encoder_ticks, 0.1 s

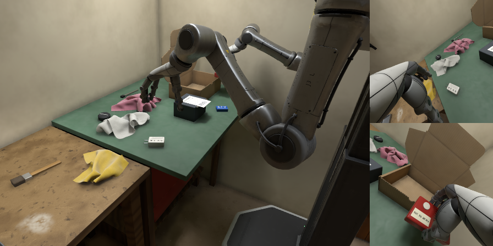R joints -2 18 -1 116 15 -76 8, 517 -371 936, 0 0 -100, 100 1 0, 67, tips 12 9 134, 25 91 135, 6 92 135, -11 92 131. L joints -1 15 -15 133 2 -93 20, 481 259 1013, 0 0 -100, -100 0 0, 104, tips 9 10 133, 25 -112 135, 6 -113 135, -11 -113 131. Torso joints 914. Base. Camera 82 859 1350, 41 -76 -50, -87 -49 3
2020,2256,2042,3373,2219,1184,2134,67,12,9,134,25,91,135,6,92,135,-11,92,131,2038,2214,1883,3562,2076,990,2278,104,9,10,133,25,-112,135,6,-113,135,-11,-113,131,914,0,0,2048

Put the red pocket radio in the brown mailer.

2075,2253,2030,3317,2209,1190,2141,52,13,34,131,24,77,134,6,85,134,-11,88,131,2037,2214,1883,3563,2076,990,2278,104,9,10,133,25,-112,135,7,-113,135,-11,-113,131,914,0,0,2048
